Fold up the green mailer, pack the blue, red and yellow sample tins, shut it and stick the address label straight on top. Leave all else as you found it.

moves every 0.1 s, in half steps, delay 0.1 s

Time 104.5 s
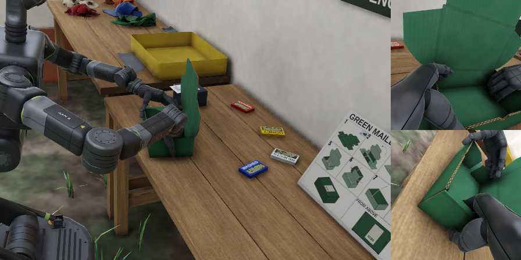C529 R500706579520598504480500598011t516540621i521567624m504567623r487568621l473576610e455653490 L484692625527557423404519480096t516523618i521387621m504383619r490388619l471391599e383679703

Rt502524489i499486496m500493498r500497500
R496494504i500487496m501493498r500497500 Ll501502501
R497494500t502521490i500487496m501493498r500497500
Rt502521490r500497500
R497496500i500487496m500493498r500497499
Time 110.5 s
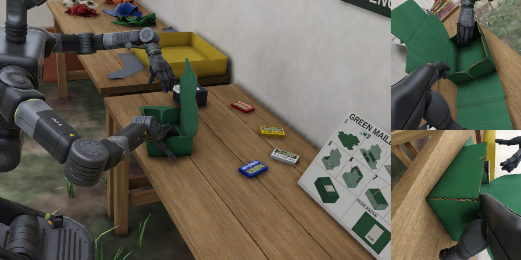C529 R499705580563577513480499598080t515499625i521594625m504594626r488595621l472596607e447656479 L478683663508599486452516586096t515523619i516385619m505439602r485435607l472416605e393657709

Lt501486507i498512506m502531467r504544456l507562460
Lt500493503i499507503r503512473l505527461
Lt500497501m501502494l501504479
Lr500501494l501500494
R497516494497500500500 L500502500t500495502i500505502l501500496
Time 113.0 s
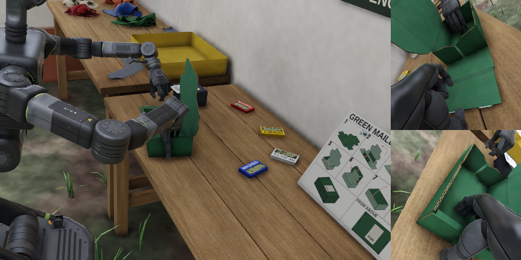C529 R494706585507600495480506598079t515499625i522593625m504593625r488595621l472596607e459651498 L478703675508599486451516586029t516484607i516423607m506457574r490460566l479461559e389663709

hold
Rm500503500
hold
Ri499502500m500503500
hold
Rt499501500i499503500
L501498501
Rt499501499 L503500503
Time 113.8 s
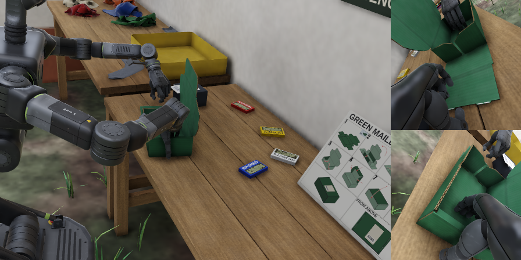C529 R494706585506600497479505598079t515500625i521593625m504595625r488595621l472596607e459652498 L478704675508599486451516586029t516484607i516423607m506457574r490460566l479461559e389664709

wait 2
Rt500499500i499504500
Rt501499500
L500502500
R500528497 L501518499501500501500
Rt500500501i499505499m500499500 L501536499
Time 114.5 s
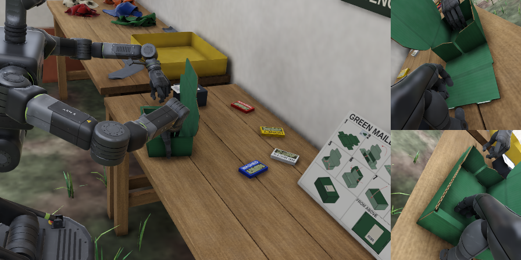C529 R494706585506600497479504598080t515499624i521593626m504596625r488595621l472596607e459652498 L478707675507599487451515586029t516484607i516423607m506457574r490460566l479461559e389664708

L503540497
L501528496
L504514487
Ri499506499 L505504480
R500528497m500498500 L506504476
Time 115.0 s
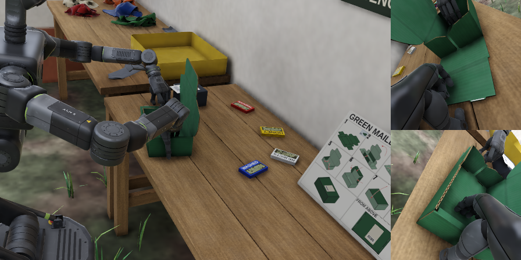C529 R494706585506600497479504598080t515499625i521593625m504596625r488595621l472596607e459652498 L479711674507599487451515586029t516484607i516423607m506457574r490460566l479461559e390666707

L505504480
L504504487
Ri499506499
hold
Rt501501499
Ri499507499
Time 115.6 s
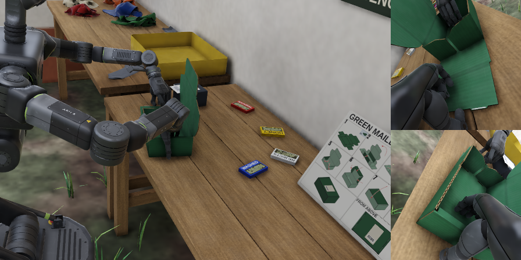C529 R494706585506600497479504598080t515499625i521593625m504595625r488595621l472596607e459652498 L479711671507599488450515586030t515485607i516423607m506457574r490460566l479461559e391667707

Rm500498501 L501496493t502498499
L502478489
Ri499508499 L505458483
Rt499500501 L506442473
L509440459t502497498e511478502
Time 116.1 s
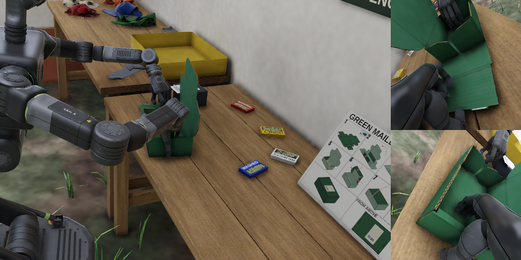C529 R494706585506600497479504598079t516500624i521592625m504594625r488595621l472596607e459652498 L479704670507599487451515586031t515485608i516423607m506457574r490460566l479461559e391665707

Ri498509499 L511444447
Ri498510499 L506468467t502496498
L496504513
L492544547t502498499
L493570548t501500500
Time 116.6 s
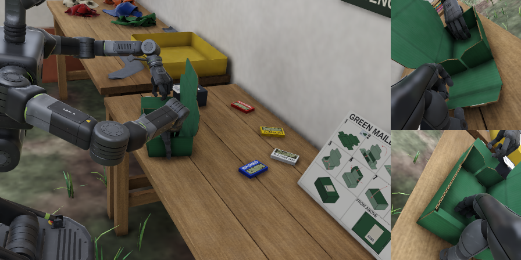C529 R494706584506600497479504598081t515500625i521595626m504596625r488595621l472596607e459652498 L480699668507599487451515586027t517481606i516423607m506457574r490460566l479461559e392663708

Rt500503500i500501500m500499500r500496500l500497501 L497572527t499502501
Rt500507501i501492501m499499501 L499552504
L504522481t499502501
L509504464
L509482459
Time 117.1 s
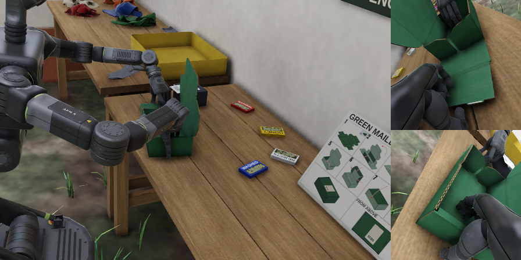C529 R494707585507600497479504598080t515503625i520600624m505595624r488591621l472592608e459652498 L479711670507599487451515586029t516483607i516423607m506457574r490460566l479461559e391667706

Rt500502500m499500501 L507454469e510480504
Rt501500500i501494501 L506430473
Rt500499500i501495501 L507418469
Rt500498500 L510418454
Rm499501501 L514420444t499500499
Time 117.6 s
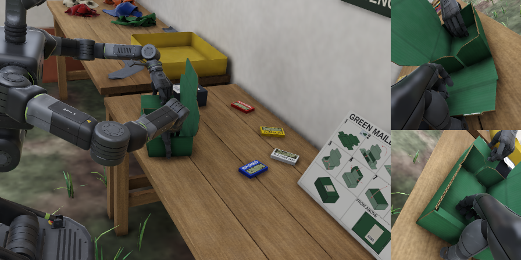C529 R494707585507600497479504598080t515502625i520600624m505595624r488591621l472592608e459652498 L481697662507599487451515586029t516484607i516423607m506457574r490460566l479461559e395662707

Ri501496501 L515430434
L516440427
Rt500502500i501495501 L516454424
Rm499500501 L519464422e543486477
Rt500503500 L517476420t501500500
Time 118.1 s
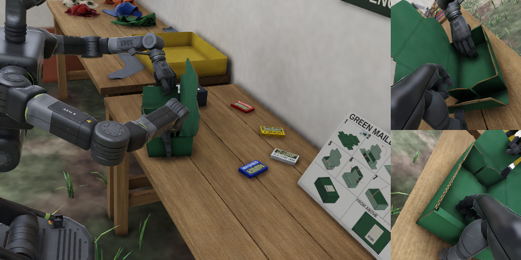C529 R494707585506600497479504598082t515500625i520600624m505595624r488591621l472592608e459652498 L485682645507599487451515586029t515484607i516423607m506457574r490460566l479461559e405658702

Rt500501500 L520486414r500500499
Rm499501501 L516496430
Rt500499500i501496501 L509504462t502498499
L504506490
Lt503496498r500502499
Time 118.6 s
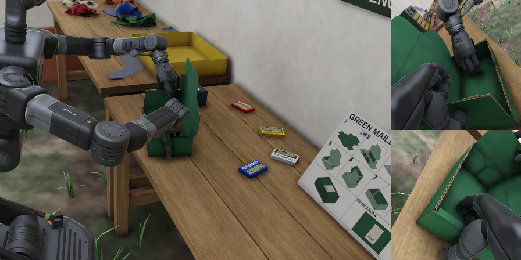C529 R494707585506600497479504598082t515500624i520599624m505594624r488591621l472592608e459652498 L488678630508599488451514586031t515486608i516423607m506457574r490459566l479461559e413657697

hold
L500500508
L494482533
L488464563
Ri501496501 L483458585
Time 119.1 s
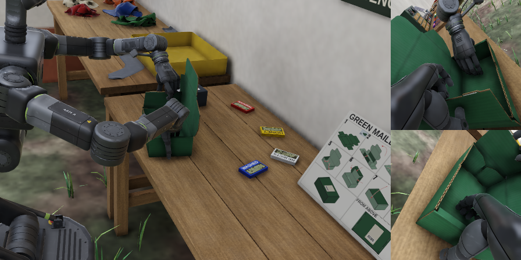C529 R494707585506600497479504598082t515500624i520600624m505594624r488591621l472592608e459652498 L487677633507599487451515586028t517482606i516423607m506457574r490461565l479461559e410656699

L480470597r500499501
L479484598t499501500e454484534
L479492598
L479496598t499502501
L481502600
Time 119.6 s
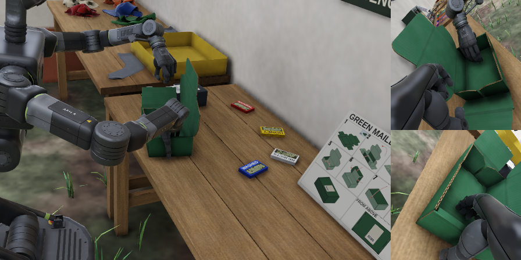C529 R494707585507600497479504598082t515500624i520600624m505594624r488591621l472592608e459652498 L482671657508599487451515586028t516482606i516423607m506457574r490460566l479461559e399652707

L481502600
L480502594
L488502560
hold
hold
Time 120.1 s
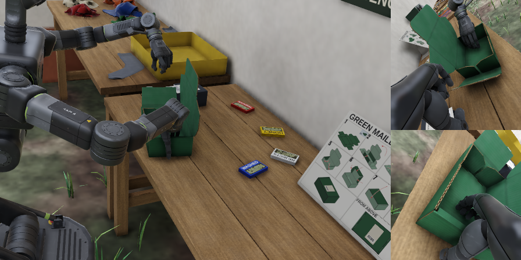C529 R494707585507600497479504598082t515500624i520599624m505594624r488591621l472592608e459652498 L478672678508599486451516586029t516484607i516423607m506457574r490460566l479461559e393652710

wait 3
L501500499
hold
hold
Lt500500501i500499503m500500501
Lt501504508i500493511m499499512r500501505l500501501
Lt502513515i502483517m498489532r499499525l502504513
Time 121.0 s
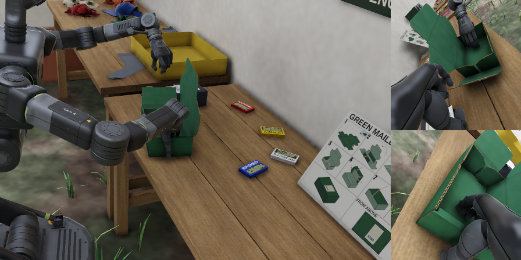C529 R494707585506600497479504598082t515500624i520599624m505594624r488591621l472592608e459652498 L478672678507599487451515586030t516484608i516422609m506457575r490460566l479461559e393652710

Lt498523515i503479514m498460547r496473550l499491538
Lt498523508i504483506m498441538r497442549l494459547
Lt499514501i504493501m499448518r498441529l491437530
Lt500507499i503495499m500476502r500458506l494450509
Lm500490499r501484498l499472495
